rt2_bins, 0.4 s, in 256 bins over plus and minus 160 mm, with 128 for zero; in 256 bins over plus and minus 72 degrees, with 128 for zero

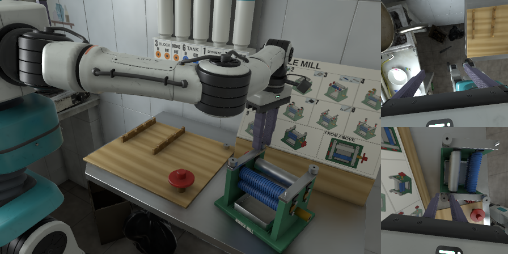R 443 -556 169, 0 0 -100, -92 40 0, 34. L 331 230 406, 0 0 -100, 0 -100 0, 128. Base. Camera -250 -695 578, 77 42 -47, 49 -87 2

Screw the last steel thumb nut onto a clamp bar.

0 129 130 144 128 128 130 188 128 128 128 128 128 128 0 128 128 128
